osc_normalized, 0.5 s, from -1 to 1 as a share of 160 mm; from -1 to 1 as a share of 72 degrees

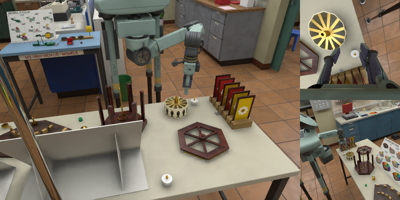R 478 193 108, -2 -5 -100, -91 42 0, 56. Base. Camera 1348 -186 644, -82 18 -54, 23 97 -3

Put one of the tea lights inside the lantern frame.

[-0.007, 0.267, -0.169, -0.006, -0.002, 0.121, 0.07, 0.000, 0.000, 0.000]
